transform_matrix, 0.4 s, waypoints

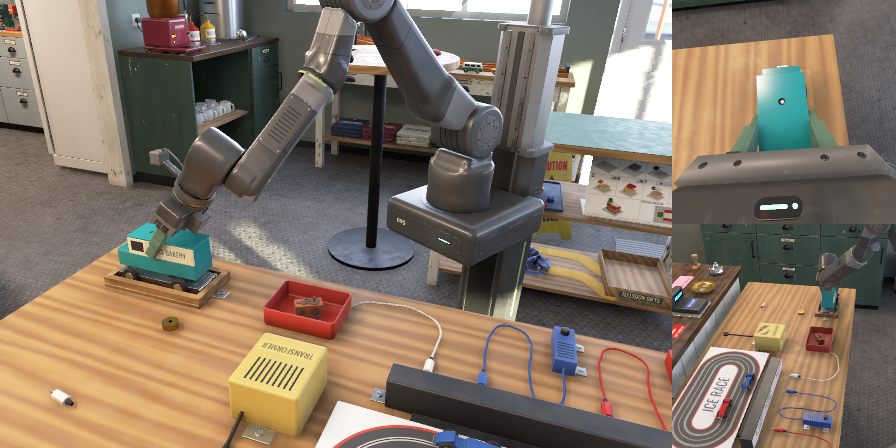R 704 -186 87, 28 -48 -83, -86 -50 0, 58. Base. Camera 1031 675 547, -59 -68 -43, -76 65 2
matrix: 0.418 -0.865 0.279 0.704 -0.721 -0.502 -0.477 -0.186 0.553 -0.002 -0.834 0.087; gripper: 0.058
base: 0.000 0.000 0.000

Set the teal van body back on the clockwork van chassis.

matrix: 0.416 -0.866 0.276 0.703 -0.722 -0.499 -0.479 -0.186 0.553 0.000 -0.833 0.069; gripper: 0.053
